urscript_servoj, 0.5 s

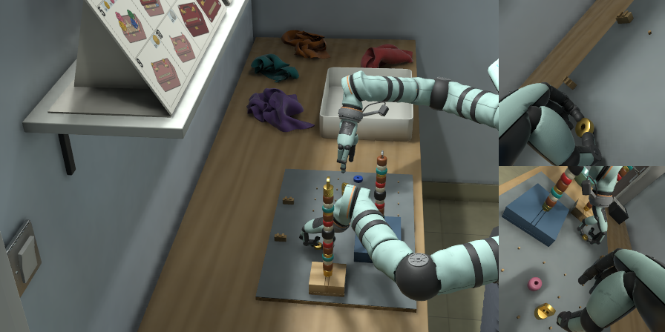R joints 76 66 -34 94 129 -92 -4, 589 -204 111, 0 0 -100, 30 95 0, 28, tips 13 11 104, 13 67 105, 5 36 63. L joints 94 45 -70 93 74 -77 88, 646 40 17, -2 -9 -100, -98 19 0, 8, tips 14 -23 90, 15 -52 91, 5 -36 59. Torso joints 99. Base. Camera 516 1463 1176, 17 -83 -54, -98 -17 -5
servoj([1.3184, 1.1597, -0.5960, 1.6390, 2.2548, -1.6091, -0.0694]) # right
rq_move(167) # right
set_thumb([0.013, 0.011, 0.104]) # right
set_index([0.013, 0.067, 0.105]) # right
set_middle([0.005, 0.036, 0.063]) # right
servoj([1.6396, 0.7926, -1.2274, 1.6269, 1.2994, -1.3457, 1.5286]) # left
rq_move(229) # left
set_thumb([0.014, -0.023, 0.090]) # left
set_index([0.015, -0.052, 0.091]) # left
set_middle([0.005, -0.036, 0.059]) # left
set_torso([0.099])
set_base([0.000, 0.000, 0.0000])

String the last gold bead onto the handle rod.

servoj([1.3183, 1.1597, -0.5962, 1.6399, 2.2544, -1.6089, -0.0688]) # right
rq_move(165) # right
set_middle([0.005, 0.036, 0.062]) # right
servoj([1.8689, 0.7305, -1.1961, 1.4891, 1.5946, -1.6039, 1.6177]) # left
rq_move(255) # left
set_thumb([0.014, -0.026, 0.089]) # left
set_index([0.016, -0.047, 0.089]) # left
set_middle([0.005, -0.036, 0.054]) # left
set_base([0.000, 0.000, -0.0001])
